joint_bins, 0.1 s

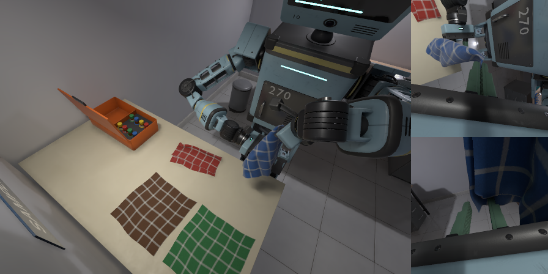R joints 51 42 -78 119 123 -14 -72, 313 41 228, 6 99 -10, 100 -6 0, 30. L joints 114 16 -93 70 -33 106 -45, 389 40 449, -62 -24 -75, -77 38 51, 2. Torso joints 519. Base. Camera 855 31 831, -58 -33 -74, -54 84 6

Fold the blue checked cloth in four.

128 128 128 128 128 128 128 0 128 128 128 128 128 128 128 0 128 128 128 128
